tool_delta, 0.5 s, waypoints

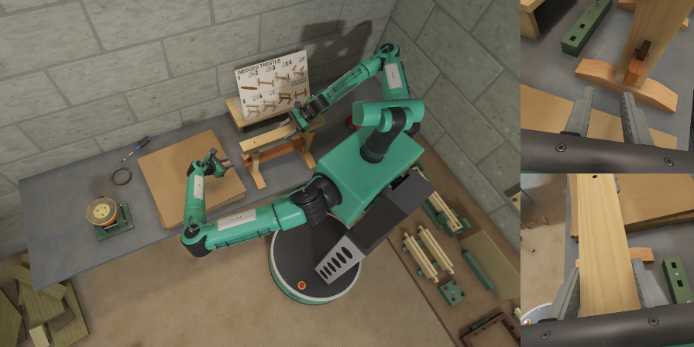R 169 1255 891, -72 61 -34, -43 -1 90, 52. L -84 1372 791, 62 56 54, 64 2 -76, 30. Base. Camera 1527, 4 88 47, 100 -5 0

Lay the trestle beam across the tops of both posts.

R493501504501500501490 L500500500 B500500500
